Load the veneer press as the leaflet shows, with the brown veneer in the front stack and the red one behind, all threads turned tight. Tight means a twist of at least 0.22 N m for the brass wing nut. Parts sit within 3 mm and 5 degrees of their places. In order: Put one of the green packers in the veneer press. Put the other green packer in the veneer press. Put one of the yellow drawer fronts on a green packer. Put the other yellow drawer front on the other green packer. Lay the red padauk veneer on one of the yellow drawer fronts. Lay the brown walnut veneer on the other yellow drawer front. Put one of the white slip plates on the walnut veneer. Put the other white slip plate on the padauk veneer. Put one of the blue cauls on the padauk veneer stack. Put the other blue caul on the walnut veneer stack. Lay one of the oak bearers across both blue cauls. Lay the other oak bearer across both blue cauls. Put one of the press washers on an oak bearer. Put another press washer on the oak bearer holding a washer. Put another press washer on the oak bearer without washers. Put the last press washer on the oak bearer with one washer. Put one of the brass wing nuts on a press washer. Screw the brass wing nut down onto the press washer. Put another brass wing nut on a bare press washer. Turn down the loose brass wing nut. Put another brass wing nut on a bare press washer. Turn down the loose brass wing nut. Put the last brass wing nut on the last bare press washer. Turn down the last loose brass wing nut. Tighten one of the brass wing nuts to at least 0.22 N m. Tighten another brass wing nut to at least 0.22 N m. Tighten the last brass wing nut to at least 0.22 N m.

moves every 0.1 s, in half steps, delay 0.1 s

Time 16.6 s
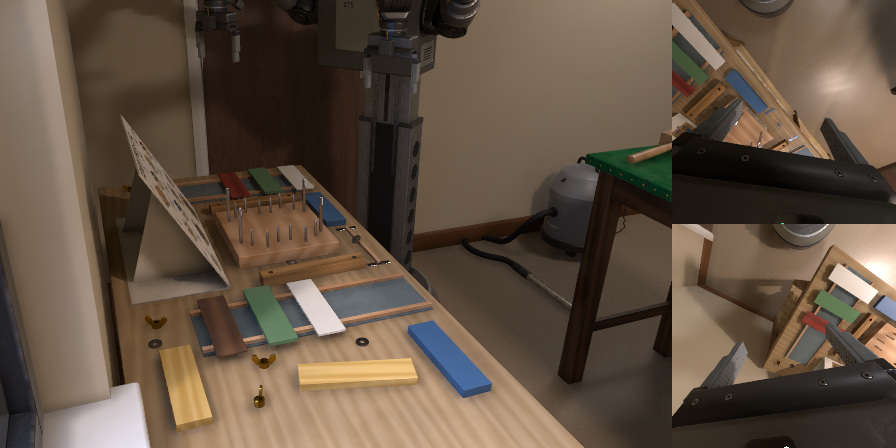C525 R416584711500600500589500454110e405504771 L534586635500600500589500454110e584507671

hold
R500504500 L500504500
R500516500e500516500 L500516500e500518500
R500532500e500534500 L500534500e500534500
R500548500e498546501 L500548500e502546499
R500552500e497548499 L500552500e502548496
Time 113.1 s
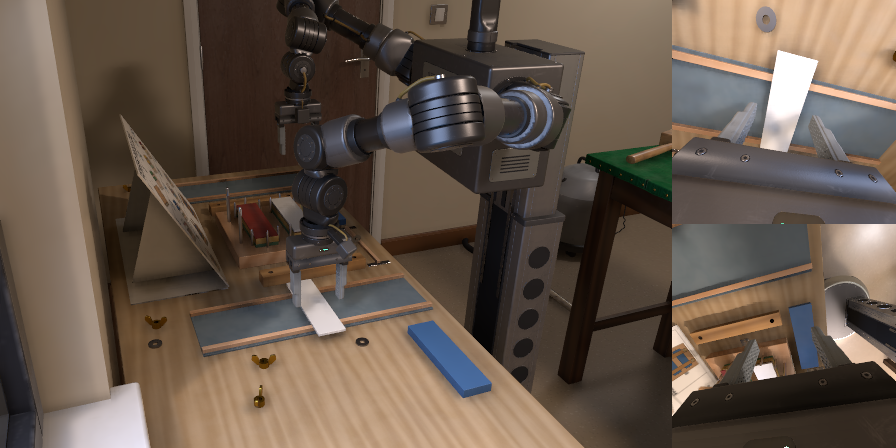C525 R477630644500600500593500537074e474540701 L495658503500600500407500463074e540559474

L500526500
L500512500
hold
hold
L500500500500500500460
L500500500500500500460
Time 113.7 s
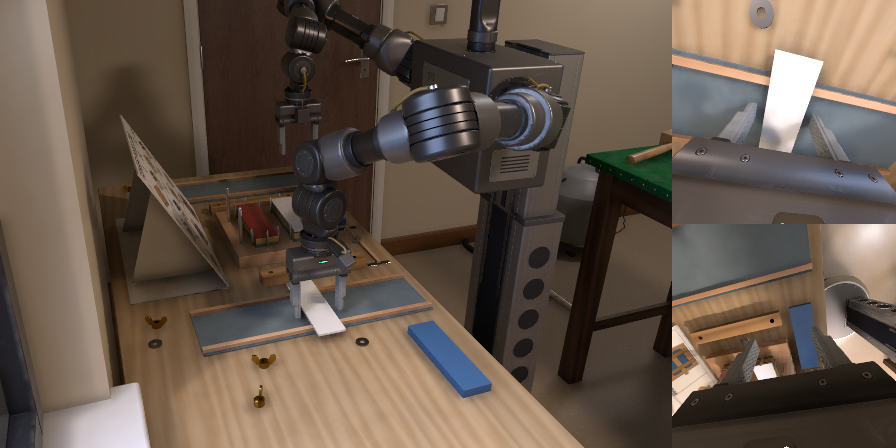C525 R477630644500600500593500537074e474540701 L495661503500600500407500463074e539562474

L500500500500500500460
L500500500500500500460
L500500500500500500460
L501500502500500500490
L501498502500500500490
L499486503500500500490
L497470507
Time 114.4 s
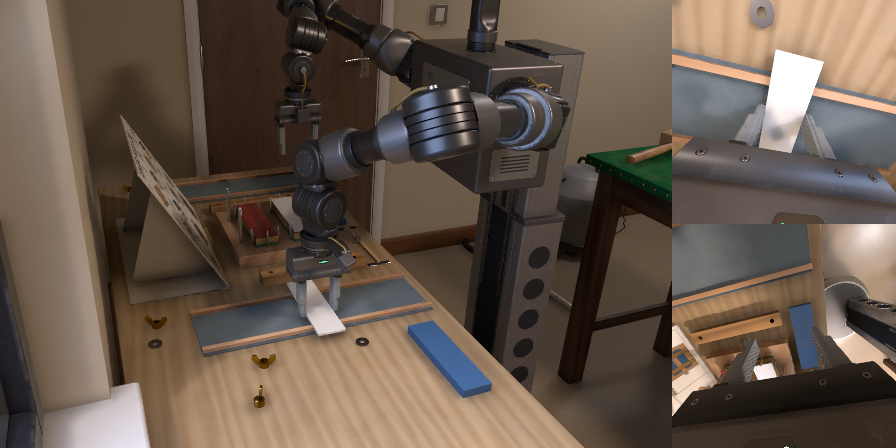C525 R477630644500600500593500537074e474540701 L495661503500600500407500463051e539561474

L488452526
L477444550
L466448570
L460456584
L457464590e445472567
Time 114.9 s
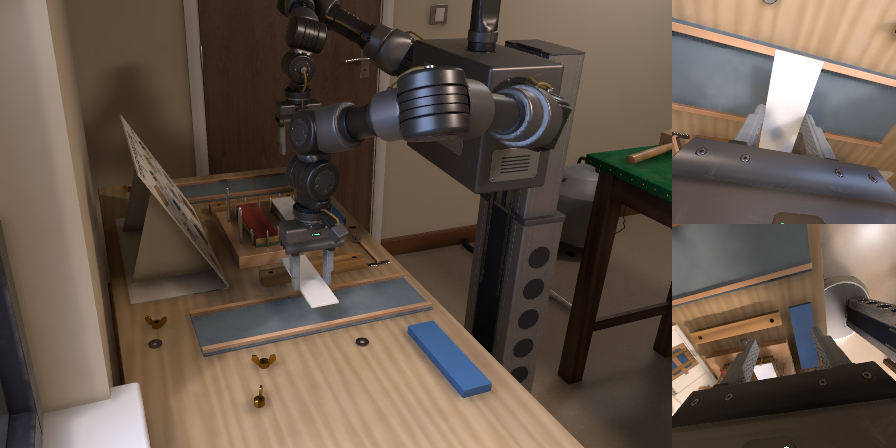C525 R477630644500600500593500537074e474540701 L488648517500600500407500463051e532554482

L457466590
L457468590
L459470589
L457472590
L455472591
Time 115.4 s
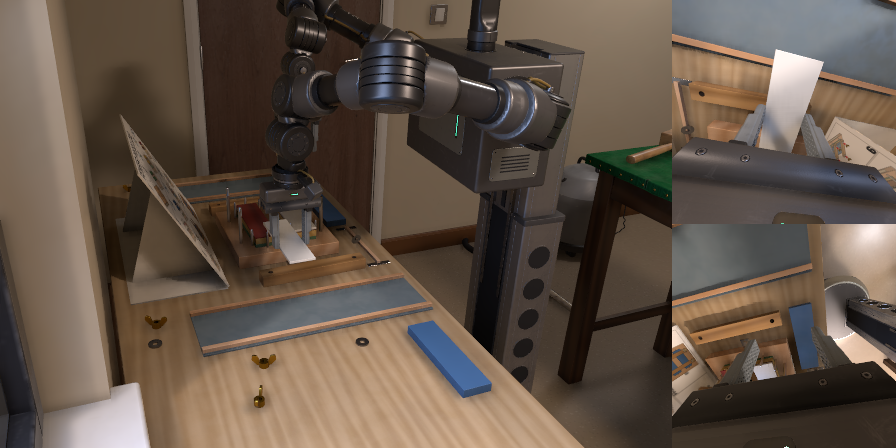C525 R477630644500600500593500537074e474540701 L478640538500600500407500463051e519549502

L455472591e463484589
L456472593e468484593
L458472592e470488596
L457476590e475494596
L460492584
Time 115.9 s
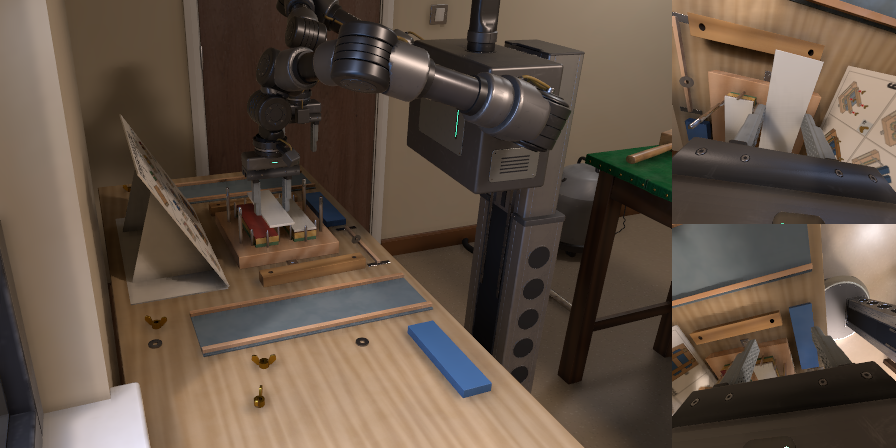C525 R477630644500600500593500537074e474540701 L465633565500600500407500463051e510546527

L465512573
L473534555
L479550539
L489548521
L496534509
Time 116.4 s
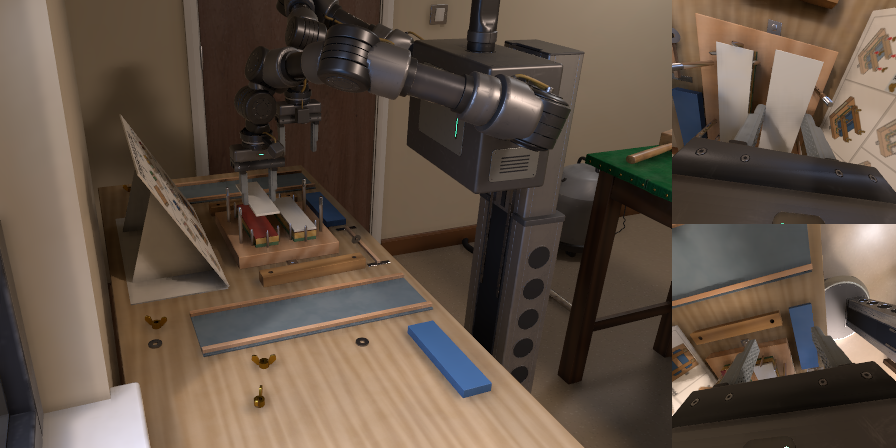C525 R477630644500600500593500537074e474540701 L458640578500600500407500463051e506554542

hold
L502504499
hold
L500500500
hold
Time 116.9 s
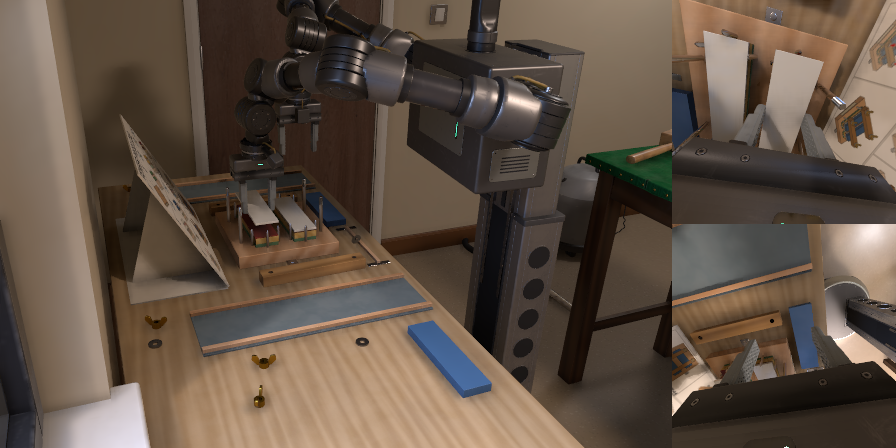C525 R477630644500600500593500537074e474540701 L458643579500600500407500463051e505555542

L500500500
L499510498
L499520498
L500526500500498500500
L500526500
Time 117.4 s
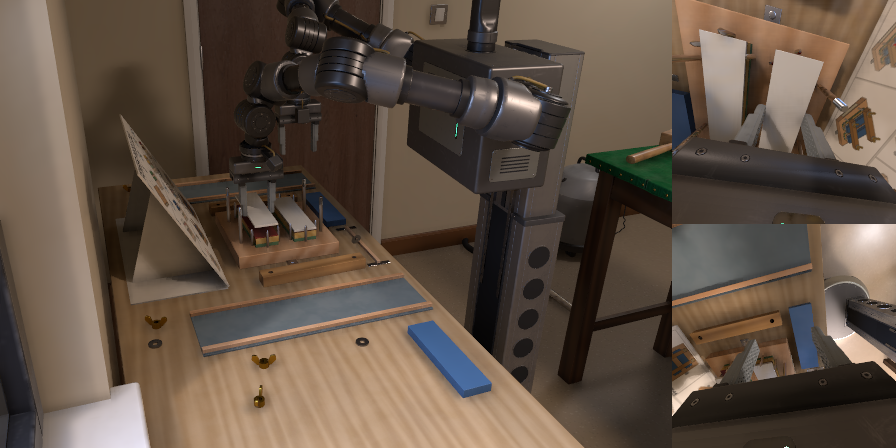C525 R477630644500600500593500537074e474540701 L458646579500600500407500463051e505558542

L500522500
L500516500
L500508500
hold
hold
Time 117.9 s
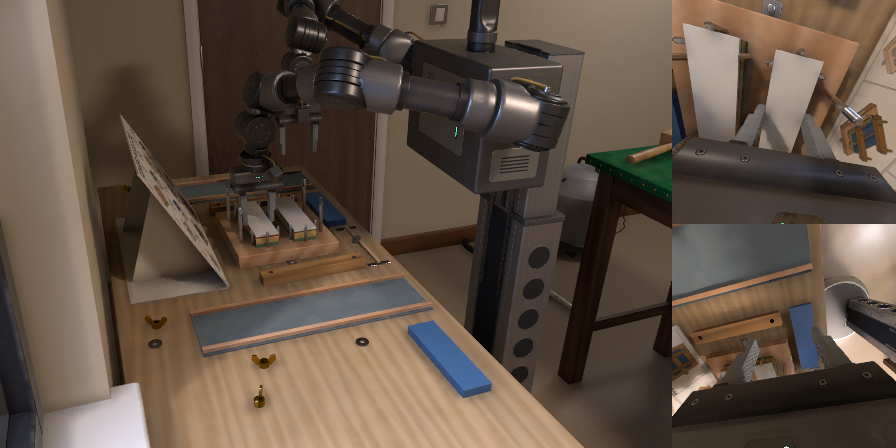C525 R477630644500600500593500537074e474540701 L458651579500600500407500462051e504561542

L502500499500500500523
hold
hold
hold
hold
hold
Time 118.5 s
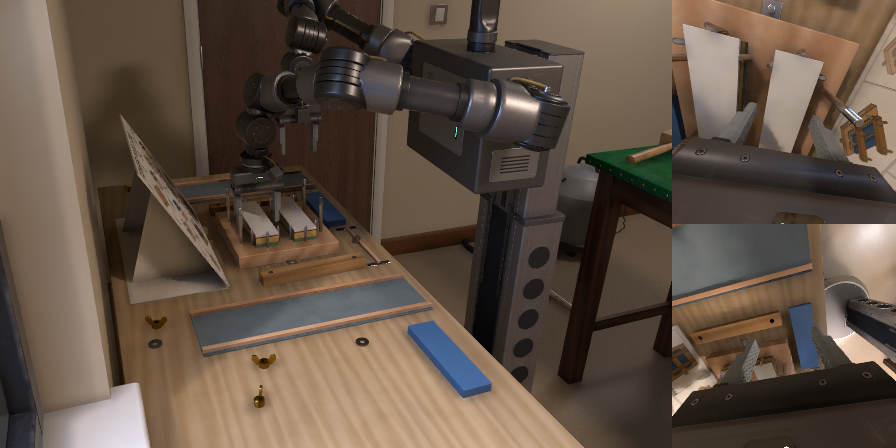C525 R477630644500600500593500537074e474540701 L458651578500600500407500462074e504561542

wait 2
L500482500
L502462499
R505508497 L506434491
R513516494 L516418483e518436480
R518526491 L532424464e525430454
R521532489 L550448443e531436429
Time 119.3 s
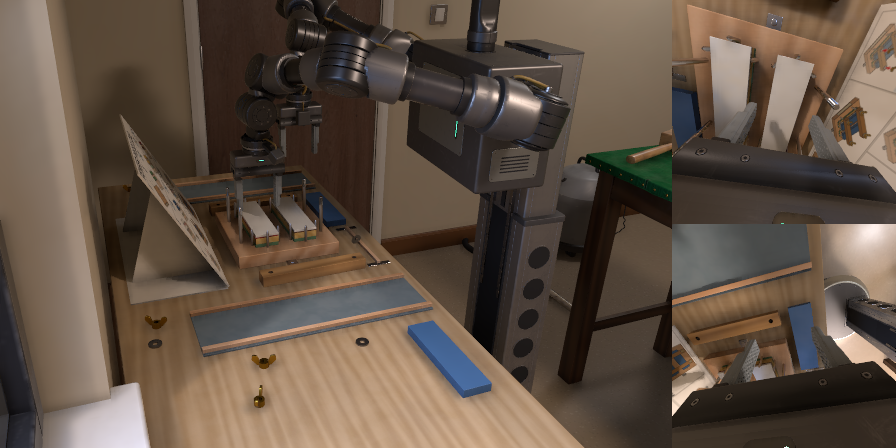C525 R478632643500600500593500537074e472542699 L460636576500600500407500462074e508548536

R527540483 L565472427e535454408
R531546481 L573488417e538470399
R530548484 L577496415
R528544488 L576496418
R524536490 L571496425499500498500
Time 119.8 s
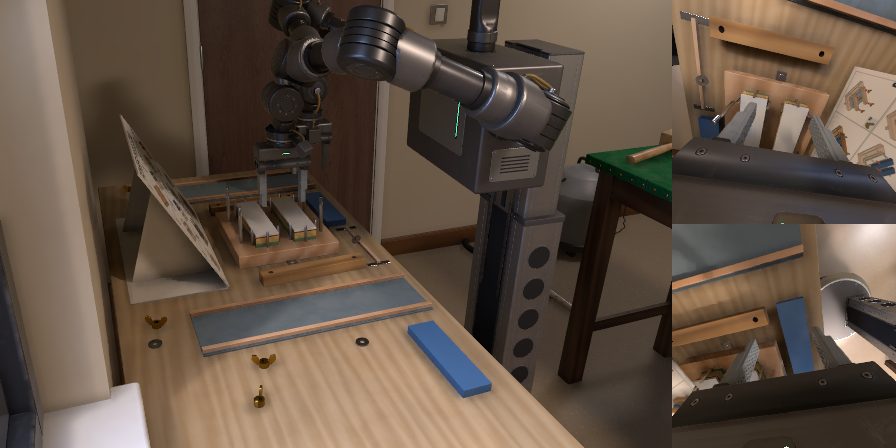C525 R485644639500600500593500537074e467549690 L478630556499600500407499462074e519540510

R521530492 L562498433
R515522493 L545498451
R510518494 L528498469
R505510497 L514500484
L504500495
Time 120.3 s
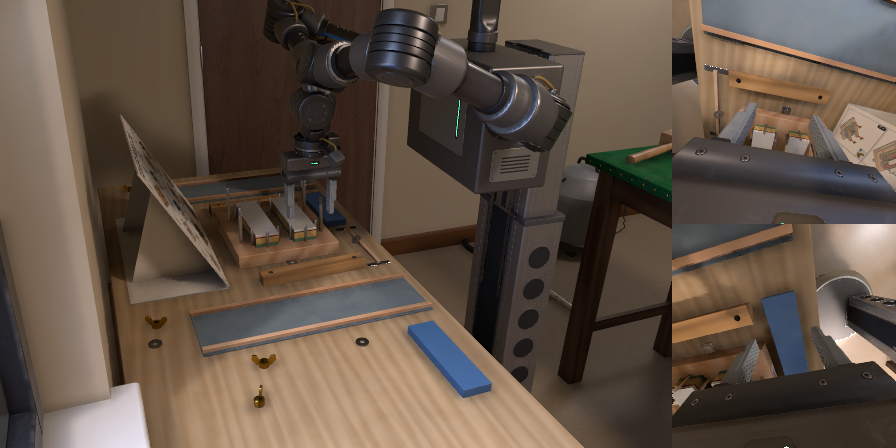C525 R490650637500600500593500537074e464553685 L490630543500600500407500462074e526539498

hold
hold
R502516499
R502532499e492524491
R502546499e488536489
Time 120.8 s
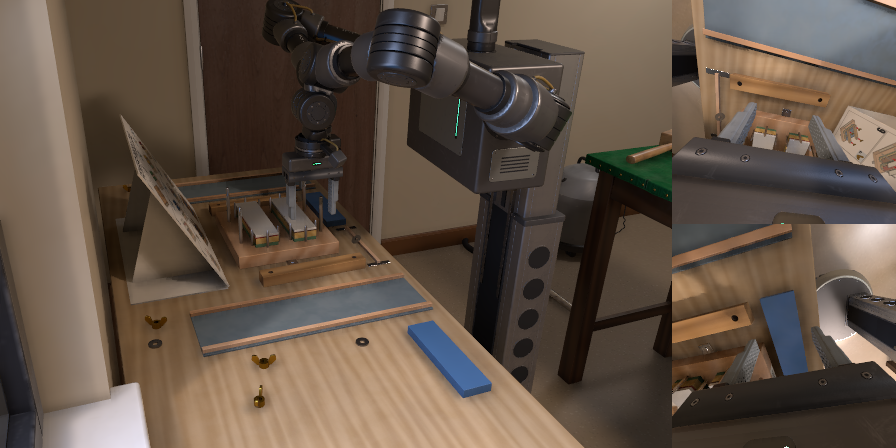C525 R490653637500600500593500537074e464556684 L490630543500600500407500462074e526539498

R502550499e488542489
R502542499
R500528500
R500514500
hold
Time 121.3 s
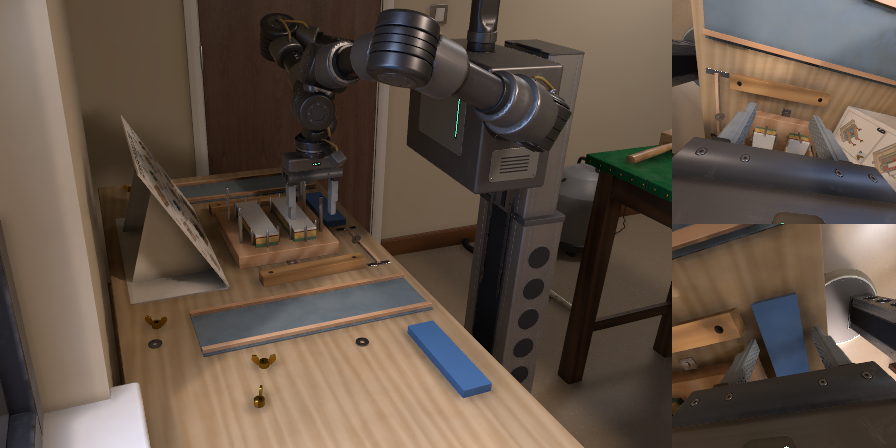C525 R490663637500600500593500537074e462564682 L490630543500600500407500462074e526539498

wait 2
R500500500500500500460
R500500500500500500460
R500500500500500500460
R500500500500500500460
R500500500500500500460
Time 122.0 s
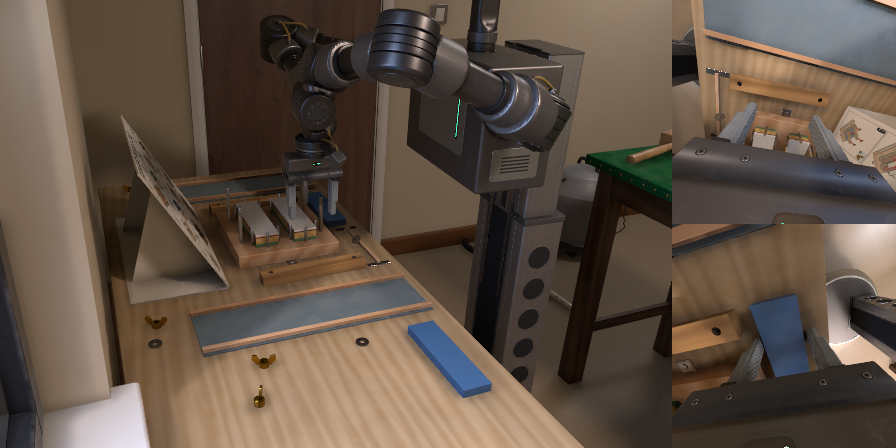C525 R490663637500600500593500537052e462565682 L490630543500600500407500462074e526539498

R500498500500500500490
R500490500500500500490
R500476500500500500490
R499452498
R497426495
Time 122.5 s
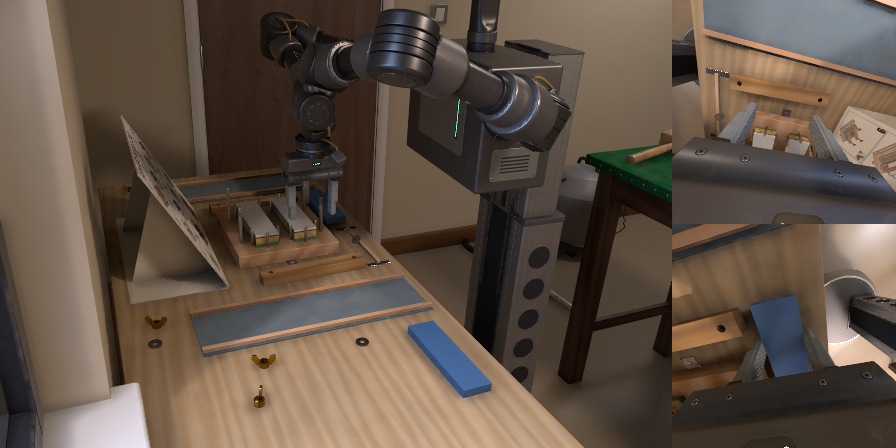C525 R490658637500600500593500537051e463560682 L490630543500600500407500462074e526539498

R494408490
R488400484e530410514
R479402473e531416509
R469410461e528432499
R455432446e516454481
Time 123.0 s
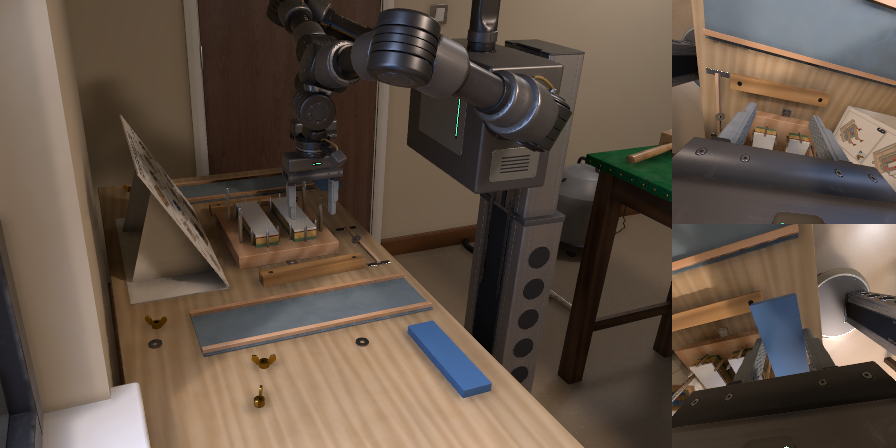C525 R485633631500600500593500537051e470539685 L490630543500600500407500462074e526539498

R441460431e503478456
R433484422e494496440
R431498418e493506431
R430502417e494510426
R431504418e495512423
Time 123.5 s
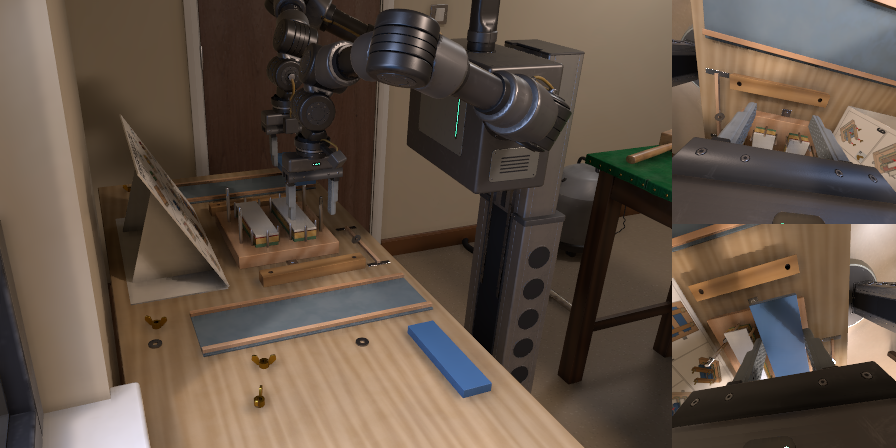C525 R466628609501600501593499537051e469537669 L490630543500600500407500462074e526539498

R431508418e498514421
R432516420e501520417
R445534433e498532428
R463556455e493542448
R480562479
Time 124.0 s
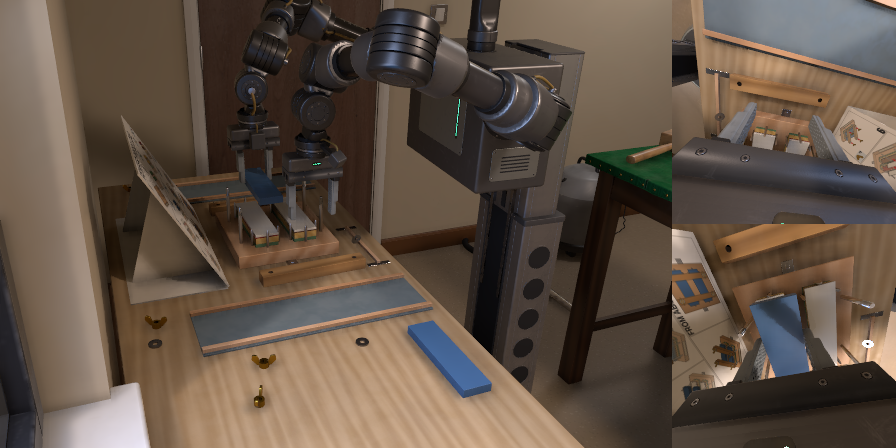C525 R453635593501600501593499537051e469544649 L490630542500600500407500462074e526539498

R492548495
R500528500
R501512502
hold
R500500500
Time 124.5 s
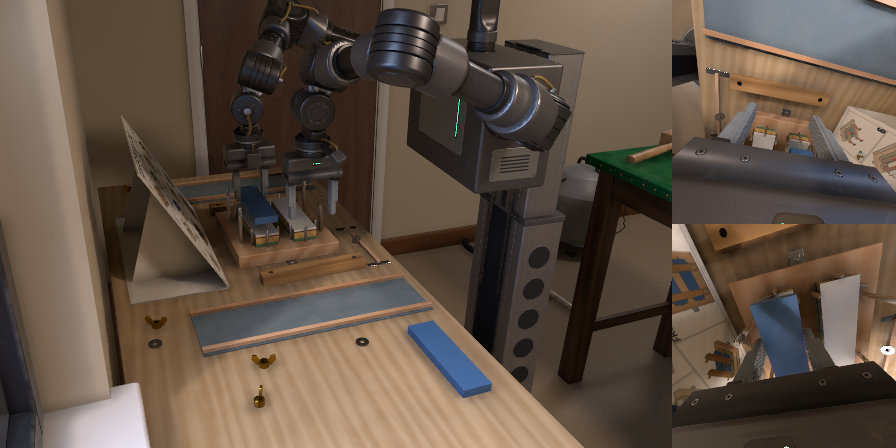C525 R452642592500600500593500537051e468549648 L490630543500600500407500462074e526539498

hold
R500504500
R500512500
R500520500497498499500
R500522500
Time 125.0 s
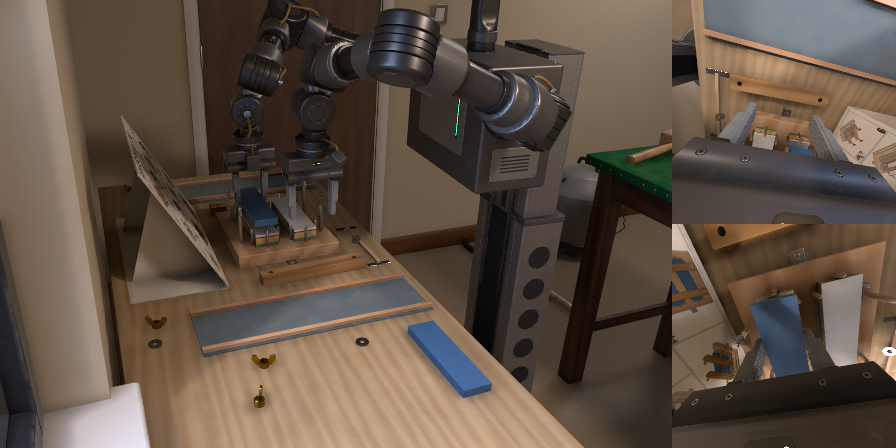C525 R452645592500600500593500538051e467551648 L490630543500600500407500462074e526539498

R500520500
R500516500
R502512499
hold
hold
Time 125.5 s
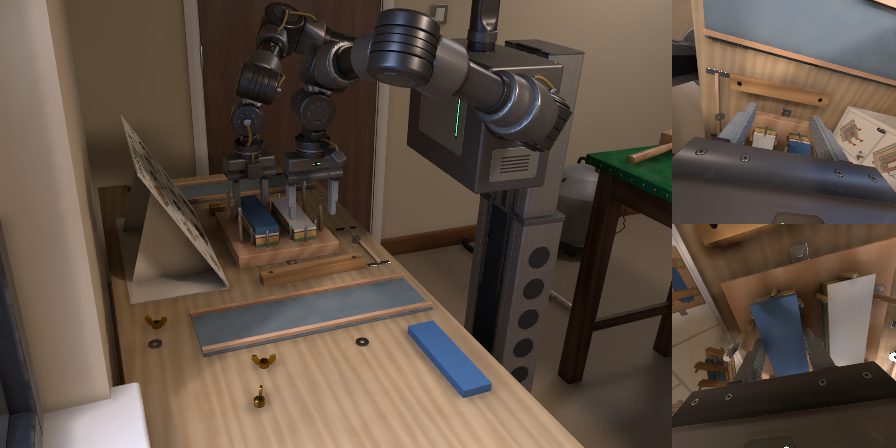C525 R452648592500600500593500538051e466553647 L490630543500600500407500462074e526539498

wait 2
R501500502500500500500
R501500502500500500523
hold
R500500500
hold
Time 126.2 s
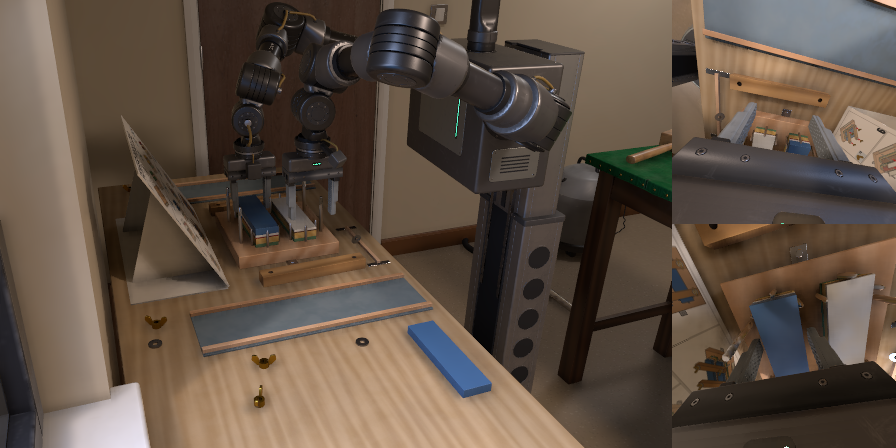C525 R452648592500600500593500538074e466553648 L490630543500600500407500462074e526539498

hold
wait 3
R500484500 L511504488
R499464503 L524508471e521498473
R499436506500492500500 L543514448
R498420515500480500500 L558518431
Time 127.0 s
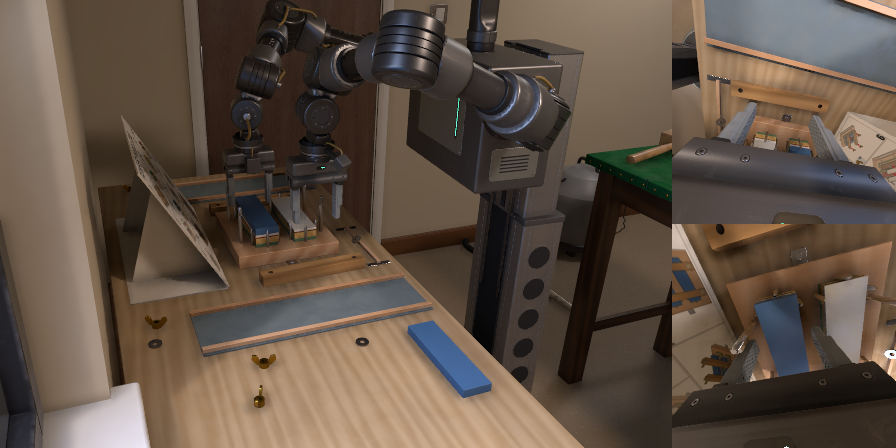C525 R452641593500600499592500540074e467549649 L495631537500600499407500462074e530539492

R490432537500456500500e515442535 L569522422
R481460557500432500500 L572522418
R477484569500420500500 L569522417
R474494572500418500500 L571522416e585520428
R475496570500418500500 L571522416e589520435
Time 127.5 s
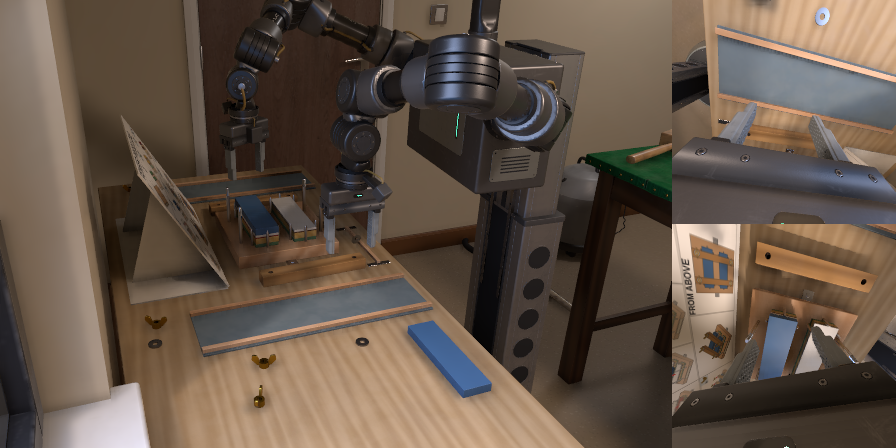C525 R447631607500600499555500584074e469538661 L513637515500600500407500462074e550545472

R477496569501418502500e500492554 L571522414e594526439
R478496568501418502500e496504559 L571524416e597534444
R477496569500420500500e496508559 L571524416e602538451
R476498564500424500500e497510556 L571524416e607540457
R480498555500434500500e498512546 L571522416
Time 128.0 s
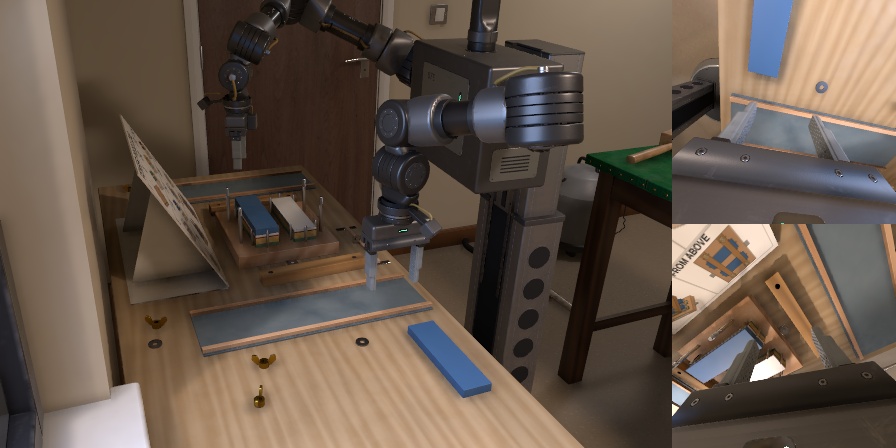C525 R441630625500600499485501599074e469538676 L532644493500600500407500462074e577554458

R489498540500452500500 L571522416
R492498526500468500500 L572524415
R497498511501484502500 L566522421
L556518430
L539512450
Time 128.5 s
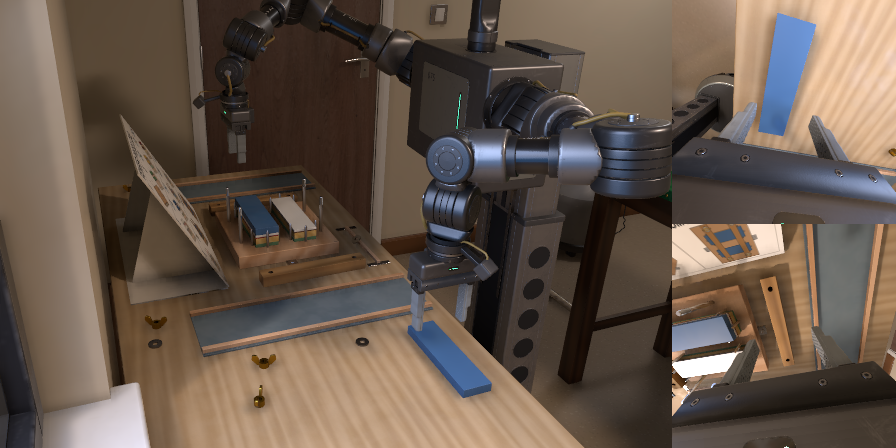C525 R439630631500600500460500591074e469539681 L549649472500600500407500462074e605568453

L523508469e532514502
L511504484e517500501
Le503498501
R498500501 L500498500
hold
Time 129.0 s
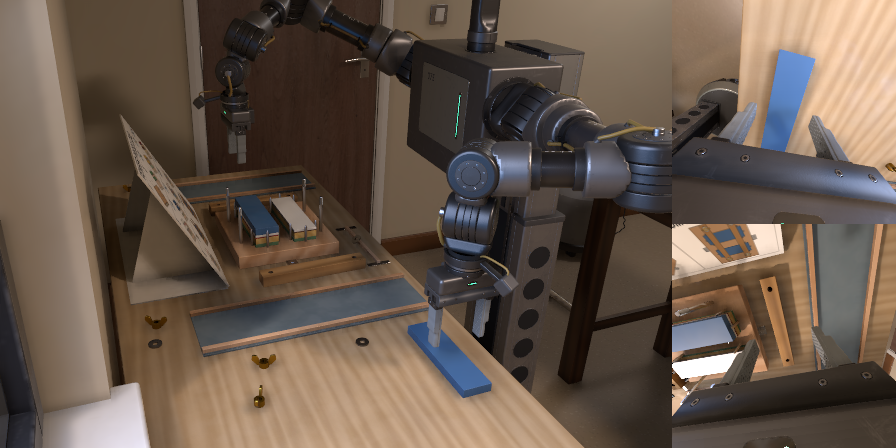C525 R439630631500600500460500592074e469539681 L553650468500600500407500462074e609570453

L500502500
L499516498
L501532497
L501544497
L501550497
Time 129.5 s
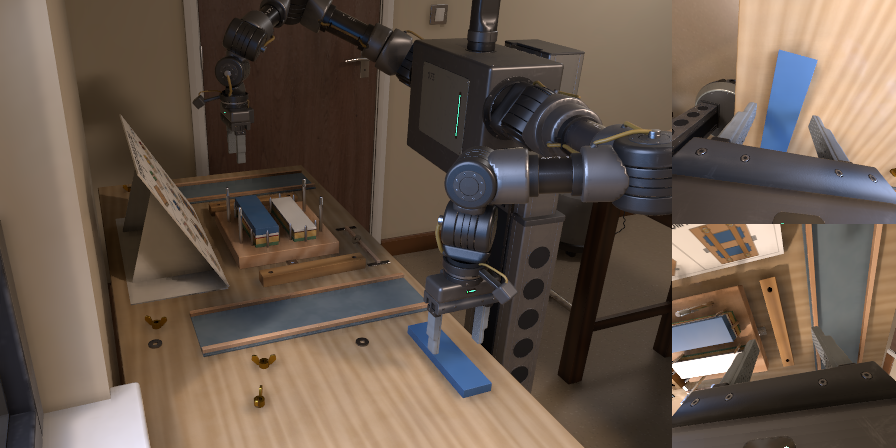C525 R439630631500600500460500592074e469539681 L553656468500600500407500462074e608571453

L499542498
L500530500e494516499
L501514502
hold
hold
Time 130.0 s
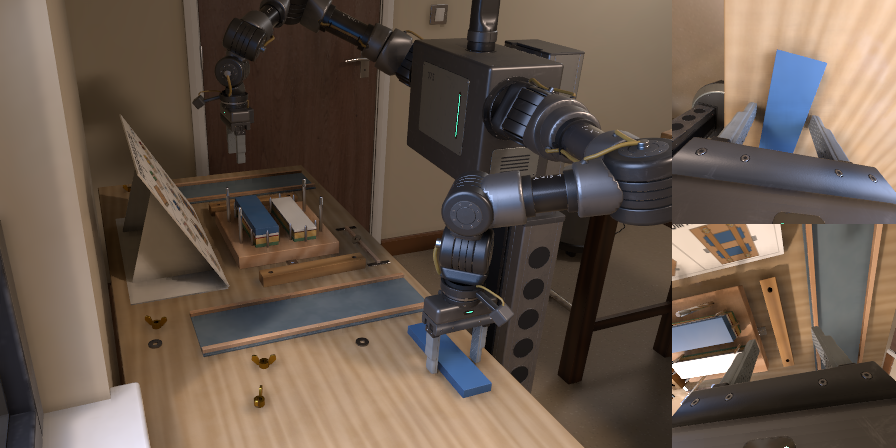C525 R439630631500600500460500592074e469539681 L553663468500600500407500462074e607574453

L500500500500500500460
L500500500500500500460
L500500500500500500460
L500500500500500500460
L500500500500500500460
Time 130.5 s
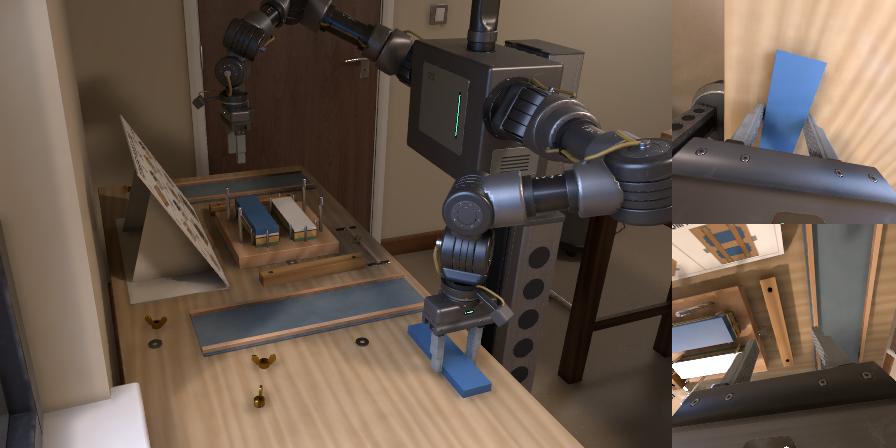C525 R439630631500600500460500592074e469539681 L553663467500600500407500462051e607574453

L500500500500500500490
L500496500500500500490
L498484501500500500490
L495466508
L485446528
L469436549
